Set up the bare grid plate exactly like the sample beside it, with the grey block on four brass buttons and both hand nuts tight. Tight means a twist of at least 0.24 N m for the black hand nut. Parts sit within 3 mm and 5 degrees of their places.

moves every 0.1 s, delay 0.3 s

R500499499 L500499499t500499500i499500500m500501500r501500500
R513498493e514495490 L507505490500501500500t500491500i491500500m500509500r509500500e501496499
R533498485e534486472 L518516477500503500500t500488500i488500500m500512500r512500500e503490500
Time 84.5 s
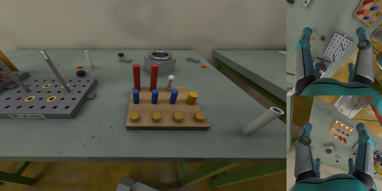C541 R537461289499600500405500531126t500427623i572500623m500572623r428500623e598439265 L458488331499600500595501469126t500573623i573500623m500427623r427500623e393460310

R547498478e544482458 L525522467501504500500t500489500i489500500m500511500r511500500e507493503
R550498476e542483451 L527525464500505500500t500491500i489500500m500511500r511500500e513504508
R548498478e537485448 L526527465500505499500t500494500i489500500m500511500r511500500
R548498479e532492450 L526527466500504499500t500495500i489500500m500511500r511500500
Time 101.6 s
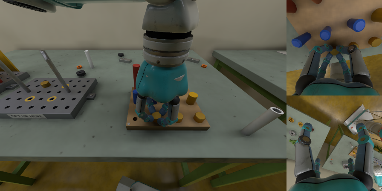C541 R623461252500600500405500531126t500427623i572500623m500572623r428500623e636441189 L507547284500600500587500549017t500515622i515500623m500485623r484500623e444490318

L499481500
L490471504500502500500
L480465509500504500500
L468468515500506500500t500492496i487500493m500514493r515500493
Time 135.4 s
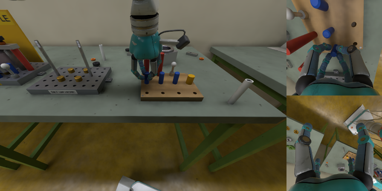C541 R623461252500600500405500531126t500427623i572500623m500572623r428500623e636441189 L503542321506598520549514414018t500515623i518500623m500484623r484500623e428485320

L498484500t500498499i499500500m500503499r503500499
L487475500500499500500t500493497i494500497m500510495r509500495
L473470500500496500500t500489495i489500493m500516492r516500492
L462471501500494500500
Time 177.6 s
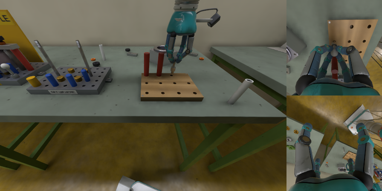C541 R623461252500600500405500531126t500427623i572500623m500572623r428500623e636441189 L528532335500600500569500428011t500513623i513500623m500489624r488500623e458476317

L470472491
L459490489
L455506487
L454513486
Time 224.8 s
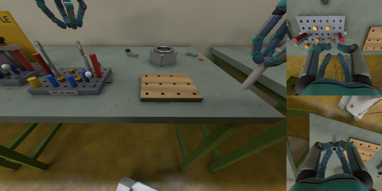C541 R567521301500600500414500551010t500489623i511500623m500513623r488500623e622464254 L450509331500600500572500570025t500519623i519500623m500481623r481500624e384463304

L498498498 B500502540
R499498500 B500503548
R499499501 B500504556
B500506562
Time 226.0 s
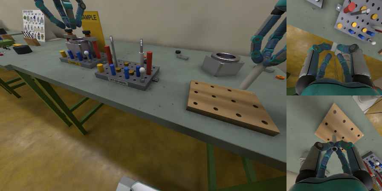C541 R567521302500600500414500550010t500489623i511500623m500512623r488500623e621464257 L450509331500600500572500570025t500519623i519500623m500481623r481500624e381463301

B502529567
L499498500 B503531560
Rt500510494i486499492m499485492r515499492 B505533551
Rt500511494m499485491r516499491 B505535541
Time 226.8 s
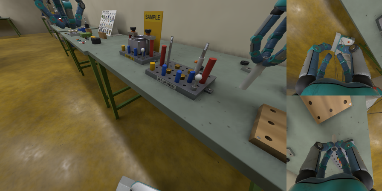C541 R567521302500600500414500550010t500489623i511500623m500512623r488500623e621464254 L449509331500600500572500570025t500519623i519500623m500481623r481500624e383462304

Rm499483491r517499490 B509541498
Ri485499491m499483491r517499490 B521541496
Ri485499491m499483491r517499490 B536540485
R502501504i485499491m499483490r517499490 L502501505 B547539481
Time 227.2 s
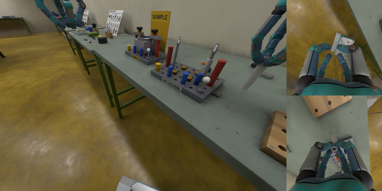C541 R567521301500600500414500551010t500489623i511500623m500513623r488500623e622464254 L450509331500600500572500570025t500519623i519500623m500481623r481500624e383463304

Ri485499491m499483490r517499490 B554538479
Ri485499491m499483490r517499490 B557537478
Ri485499491m499483491r517499490 L499497497 B557536477
Ri485499491m499483491r517499490 B552535477
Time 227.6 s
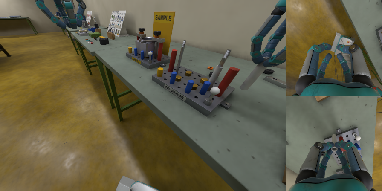C541 R567521301500600500414500551010t500489623i511500623m500512623r488500623e621464254 L450509331500600500572500570025t500519623i519500623m500481623r481500624e384463304

Ri485499491m499483491r517499490 B543535477
Ri485499491m499483490r517499490 B530534477
Ri485499491m499483490r517499490 B516534477
Ri485499491m498483490r517499490 B506534484
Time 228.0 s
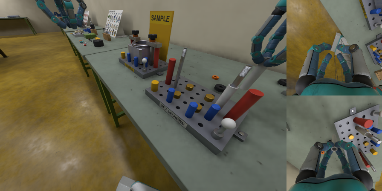C541 R567521301500600500414500551010t500489623i511500623m500512623r488500623e622464256 L450509331500600500572500570025t500519623i519500623m500481623r481500624e384463306

Ri485499491m498483490r517499490 B503534500
R500499500i485499491m498483491r517499490 B502533523
Ri485499491m498483491r517499490 L497500501 B502533520
Ri485499491m498483490r517499490
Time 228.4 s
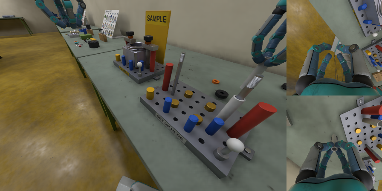C541 R567521301500600500414500551010t500489623i511500623m500512623r488500623e622464252 L450509331500600500572500570025t500519623i519500623m500481623r481500624e384463305

Ri485499491m498483490r517499490
Ri485499491m498483490r517499490
Ri485499491m498483490r517499490 L500499500
Ri485499491m498483490r517499490
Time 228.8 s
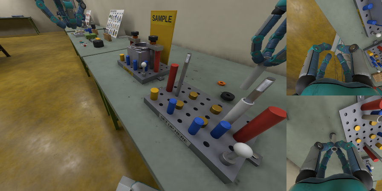C541 R567521301500600500414500551010t500489623i511500623m500512623r488500623e621464254 L450509331500600500572500570025t500519623i519500623m500481623r481500624e383463304

Ri485499491m498483490r517499490
Ri485499491m498483490r517499490
Ri485499491m498483490r517499490
Ri485499491m498483490r517499490
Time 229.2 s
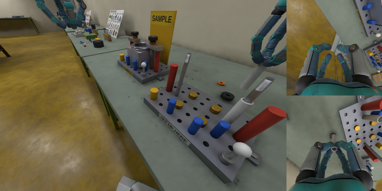C541 R567521301500600500414500551010t500489623i511500623m500512623r488500623e621464254 L450509331500600500572500570025t500519623i519500623m500481623r481500624e384463304

Ri485499491m498483490r517499490
R492493500500498500500i485499491m498483490r517499490 L495491497 B500500500
R478483502500495500500i485499491m498483490r517499490 L486478495
R466475503500492500500t499512493i485499491m498483490r517499490 L476471491
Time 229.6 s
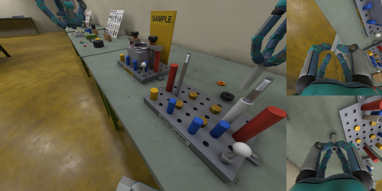C541 R567521301500600500414500551010t500489623i511500623m500512623r488500623e621464254 L450509331500600500572500570025t500519623i519500623m500481623r481500624e384463304

R464474504500492500500i485499491m498483490r517499490 L469474489
R464476504500492500500i485499491m498483491r517499490 L465478488
R464475504501492500500i485499491m498483491r517499490 L463478487
R463474503500492500500t499511494i485499491m498483491r517499490 L462478487
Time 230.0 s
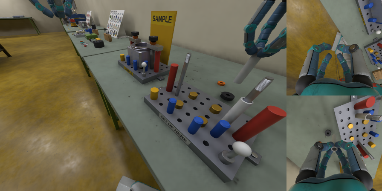C541 R559515303500600500411500545009t500489623i511500623m500512623r488500623e616462259 L444501329500600500572500570025t500519623i519500623m500481623r481500624e379459300

R463475503500492500500t499511494i485499491m498483490r517499490 L462478487
R464476504500491500500t499511494i485499491m498483490r517499490 L463479487
R464475505501491500500t499511494i485499491m498483490r517499490 L463478487
R469480503501493500500i485499491m498483490r518499489e472486509 L472483490
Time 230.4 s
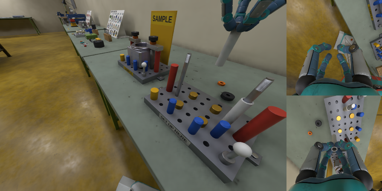C541 R545506304500600500406500535010t500489623i511500623m500513623r488500623e604457267 L431493325500600500572500570025t500519623i519500623m500481623r481500624e369451285

R478490501500495500500t499511494i485499492m497483491r518499490 L487491494
R489498501t499511494i485499492m497483491r518499490 L497497498
R496502501t499512493i485499491m497483490r518499489
R498502500i484499491m497482490r518499490
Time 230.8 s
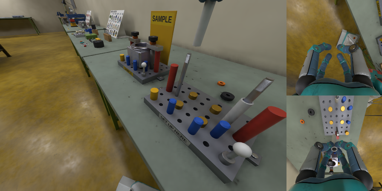C541 R527496306500600500402500521009t500489623i511500623m500512623r488500623e591451273 L414485319500600500572500570025t500519623i519500623m500481623r481500624e363444269

Rt499512493i484499490m497482489r518499489 L499498498
R500499499t499512493i484499490m497482489r519499489
Rt499512493i483499490m497481489r519499489
Rt499513493i483499490m497481489r519499489
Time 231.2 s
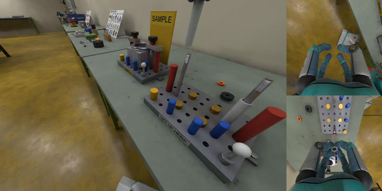C541 R524496307500600500402500519009t500489623i511500623m500512623r488500623e587451273 L413484319500600500572500570025t500519623i519500623m500481623r481500624e363443268

Rt499513493i483499490m497481489r520499488
Rt499513493i483499490m497481489r520499488
R501500497t499513492i483499490m497481489r520499488
R504502494t499513492i483499490m497481489r520499488
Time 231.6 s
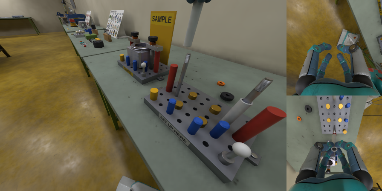C541 R524497307500600500402500519009t500489623i511500623m500512623r488500623e588451274 L413484318500600500572500570025t500519623i519500623m500481623r481500624e363443268

R504504493500499500500t499513492i483499490m497481489r520499488
R502505495t499513493i483499490m497481489r520499488
R501504497t499513493i483499490m497481489r520499488
R500502499t499513493i483499490m497481489r520499488
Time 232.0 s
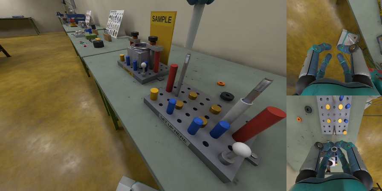C541 R525497306500600500402500520009t500489623i511500623m500512623r488500623e589452273 L413484318500600500572500570025t500519623i519500623m500481623r481500624e363443268

R500501500t499513492i483499490m497481489r520499488
R499501499t499513492i483499490m497481489r520499488
R499500499t499513492i483499490m497481489r520499488
R500499500t499513493i483499490m497481489r520499488
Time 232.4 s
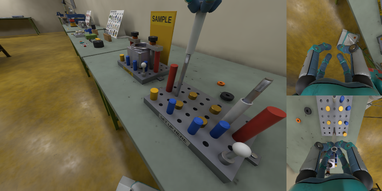C541 R526500305500600500402500519009t500489623i511500623m500512623r488500623e590453273 L413484318500600500572500570025t500519623i519500623m500481623r481500624e363443268

R500499500t499513493i483499490m497481489r520499488
R500500499t499513493i483499490m497481489r520499488
R499500499t499513492i484499490m497481489r520499488
R500500499t499513492i484499490m497481489r520499488
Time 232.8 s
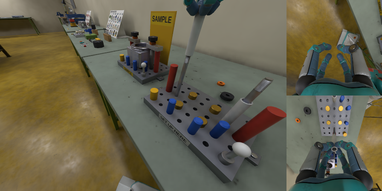C541 R526501305500600500402500519009t500489623i511500623m500512623r488500623e590454273 L413484318500600500572500570025t500519623i519500623m500481623r481500624e363443268

R500500499t499513492i484499490m497481489r520499488
Rt499513493i484499491m497481489r520499488
Rt499513493i484499491m497481489r520499488
Rt499513492i483499490m497481488r520499487
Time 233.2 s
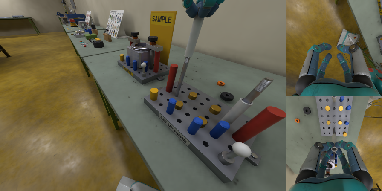C541 R525502305500600500402500519009t500489623i511500623m500512623r488500623e590454273 L413484318500600500572500570025t500519623i519500623m500481623r481500624e363443268

Rt499513492i483499490m497481488r521499487
R500506500t499513492i483499490m497481488r521499487
R499521499i483499490m497481489r520499488
R499532499t499513493i483499490m497481489r520499488
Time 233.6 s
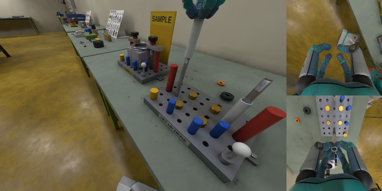C541 R526502305500600500402500519009t500489623i511500623m500512623r488500623e590454273 L413484318500600500572500570025t500519623i519500623m500481623r481500624e363443268

R500535499t499513493i483499490m497481489r520499488
R500534499t499513493i483499490m497481489r520499488
R499533499t499514492i483499490m497481489r520499488e500516501
R499529499t499514492i483499490m497481489r520499488
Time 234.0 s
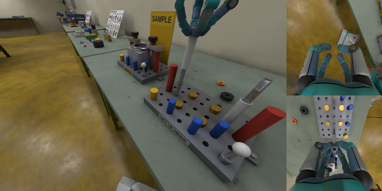C541 R525511305501600500402501519009t500489623i511500623m500512623r488500623e590459274 L413484318500600500572500570025t500519623i519500623m500481623r481500624e363443268

R499523499t499513492i483499490m497481489r520499488
R499516499t499513492i483499490m497481489r520499488
R499511499t499513492i483499490m497481489r520499487
R499506500t499514492i483499490m497481489r520499488
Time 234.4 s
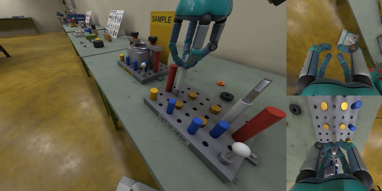C541 R526526305501600500402501519009t500489623i511500623m500512623r488500623e590467274 L413484318500600500572500570025t500519623i519500623m500481623r481500624e363443268

Rt499513492i483499490m497481489r520499488
Rt499513492i483499490m497481489r520499488
Rt499513492i483499490m497481489r520499488
Rt499514492i483499490m497482489r520499488
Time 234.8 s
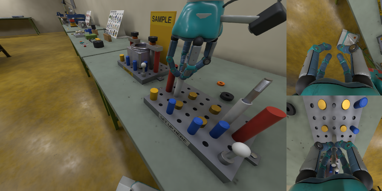C541 R526531305501600500402501519009t500489623i511500623m500512623r488500623e590470275 L413484318500600500572500570025t500519623i519500623m500481623r481500624e363443268

Rt500507497i491499496m498490495r510499495
R499500499t500500501i499500500m500499500r501500500
R499499499t500499500i501500500m500502500r499500500
Rt500498500i503500500m500503500r498500500
R499498500t500497499i504500500m500504500r497500500
R500496500t500492499i509500500m500508500r492500499
R500484499t500482499i516500500m500515500r484500500
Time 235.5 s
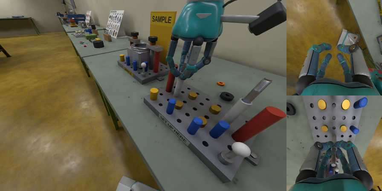C541 R526531305501600500402501519012t500487624i512500623m500513623r486500623e590470275 L413484318500600500572500570025t500519623i519500623m500481623r481500624e363443268

R501466499t500476500i523500500m500522500r477500500
R505456497t500474500i527500500m500527500r473500500
R512454493500498500500t500474500i529500500m500529500r471500500
R524466486500496500500t500473500i530500500m500530500r471500500
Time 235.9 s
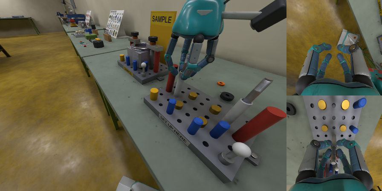C541 R525529305501600500402501519027t500479623i519500623m500520623r480500623e590469274 L413484318500600500572500570025t500519623i519500623m500481623r481500624e363443268

R537485478500494500500t500478500i526500500m500526500r475500500
R545499474500493500500t500485500e543498475
R546504473500493500500m500508499r492500499e545501470
R545505473499493500500e543504467
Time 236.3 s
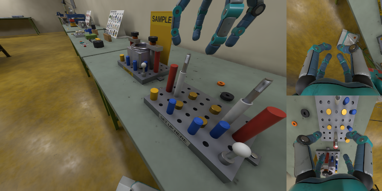C541 R531511302500600500401500516090t500447623i551500624m500551624r449500624e597460271 L413484318500600500572500570025t500519623i519500623m500481623r481500624e363443268

R545505473499492500500e539502464
R545505473500492500500
R545505473500493500500
R545504473499493499500
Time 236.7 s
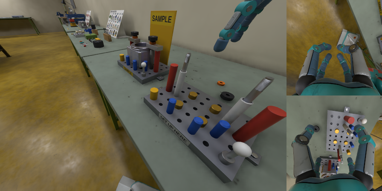C541 R551513290500600500400500505121t500432623i567500624m500567623r433500623e616460259 L413484318500600500572500570025t500519623i519500623m500481623r481500624e363443268

R545505473499492499500
R545505473500492500500
R546505473500493500500
R545504474500493500500
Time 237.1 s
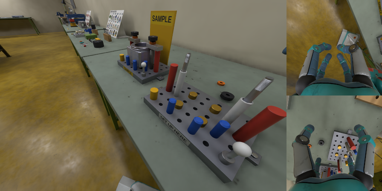C541 R571515278500600500400500494122t500432623i568500624m500567623r433500623e632460239 L413484318500600500572500570025t500519623i519500623m500481623r481500624e363443268

R545504474499493500500
R545505473499493499500
R545505473500492499500
R545505473500492500500
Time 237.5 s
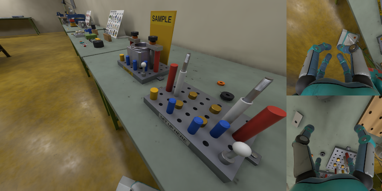C541 R592518267500600500402500482122t500432623i568500624m500567623r433500623e641458214 L413484318500600500572500570025t500519623i519500623m500481623r481500624e363443268

R545505473500493500500
R544506475500493500500
R541510476500493500500
R530510482500495500500
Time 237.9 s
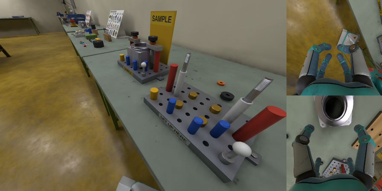C541 R612521255500600500404500471122t500432623i568500624m500567623r433500623e640451190 L413484318500600500572500570025t500519623i519500623m500481623r481500624e363443268

R514506491
R503502498
hold
R499499500
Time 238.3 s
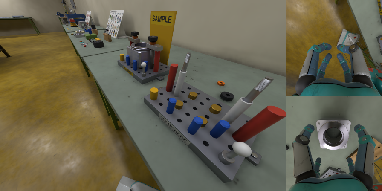C541 R629526245500600500407500462122t500432623i568500624m500567623r433500623e635446178 L413484318500600500572500570025t500519623i519500623m500481623r481500624e363443268

hold
hold
hold
hold
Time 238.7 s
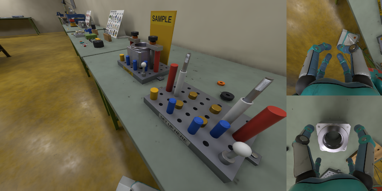C541 R630526245500600500407500462122t500432623i568500624m500567623r433500623e635446178 L413484318500600500572500570025t500519623i519500623m500481623r481500624e363443268

R500499501
hold
hold
hold
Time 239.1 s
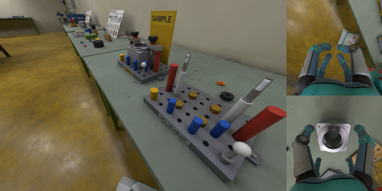C541 R630527245500600500407500462122t500432623i568500624m500567623r433500623e635446178 L413484318500600500572500570025t500519623i519500623m500481623r481500624e363443268

R499512502499500501500
R499525505499501501500
R500524504499501501500
R500515501
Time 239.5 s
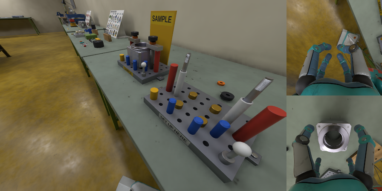C541 R630527245500600500407500462122t500432623i568500624m500567623r433500623e635446178 L413484318500600500572500570025t500519623i519500623m500481623r481500624e363443268

R499507498
hold
hold
hold
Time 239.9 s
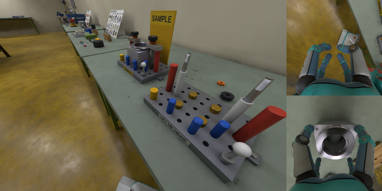C541 R630536247498600499407498463122t500432623i568500624m500567623r433500623e638451183 L413484318500600500572500570025t500519623i519500623m500481623r481500624e363443268

R500500500
R500502500
hold
hold
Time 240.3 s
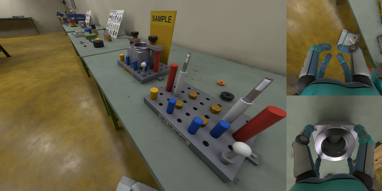C541 R630537246498600499407498463122t500432623i568500624m500567623r433500623e638451183 L413484318500600500572500570025t500519623i519500623m500481623r481500624e363443268

R500498499t500505500i497500500m500496500r504500500
R500497499i496500500m500495500r505500500
Rt500505500m500495500r505500500
Rt500503500i497500499m500495500r505500500
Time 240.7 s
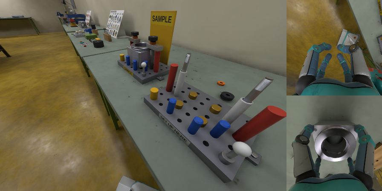C541 R630538247499600499407499463122t500432623i568500624m500567623r433500623e639451183 L413484318500600500572500570025t500519623i519500623m500481623r481500624e363443268

Rt500502500i497500499m500495500r505500500
Rt500502500i496500500m500495500r505500500
Rt500503500i495500500m500495500r505500500
R500498500t500504500i495500500m500501500r505500500
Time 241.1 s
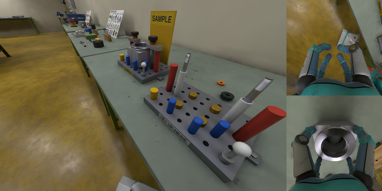C541 R630538246499600499407498463111t500437623i563500624m500562623r438500623e638451183 L413484318500600500572500570025t500519623i519500623m500481623r481500624e363443268

Ri495500500m500501500r505500500
Rt500504500i501500500r501500500
Ri501500500
Rt500504500
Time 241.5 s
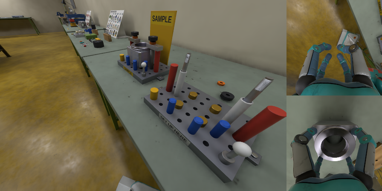C541 R630538246499600499407498463106t500440623i559500623m500559623r443500623e638451183 L413484318500600500572500570025t500519623i519500623m500481623r481500624e363443268

Rr500500501
Rt500503500
Rt500513501i477500501m500477501r523500500
Rt500528497i455500494m500454494r545500491
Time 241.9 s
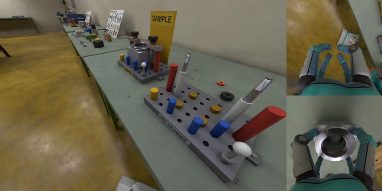C541 R630537247499600499407498463103t500444623i560500623m500561623r443500623e638451183 L413484318500600500572500570025t500519623i519500623m500481623r481500624e363443268

Rt500541490i440500481m500439481r559500478
Rm500440481
R499496499t500539490i441500481r556500479
R499483499
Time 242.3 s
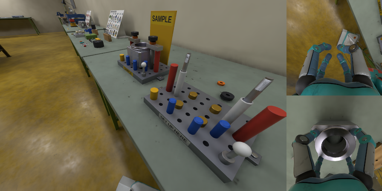C541 R630537247498600499407498463098t500446624i558500623m500558623r446500624e638451183 L413484318500600500572500570025t500519623i519500623m500481623r481500624e363443268

R498468500500501500500m500440481
R489456506501502499500
R476450511500504500500
R465458517500506500500
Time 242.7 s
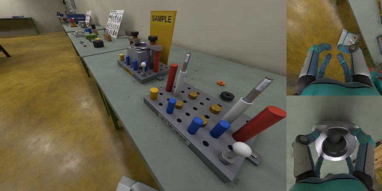C541 R629536246498600498407498463097t500448623i557500623m500558623r447500624e638450183 L413484318500600500572500570025t500519623i519500623m500481623r481500624e362443268

R458470521500507500500
R454477522500507500500e509509535
R454476522501508500500e506507541
R453476521501508500500e504507545
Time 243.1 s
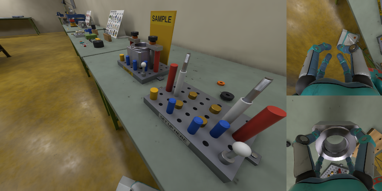C541 R620519251499600499405498469097t500448623i557500623m500558623r447500624e637448183 L413484318500600500572500570025t500519623i519500623m500481623r481500624e363443268

R453477521500508500500e501507551
R454477522500508500500e497505554
R454477522500508500500e492502555
R453477521500508501500e485497555
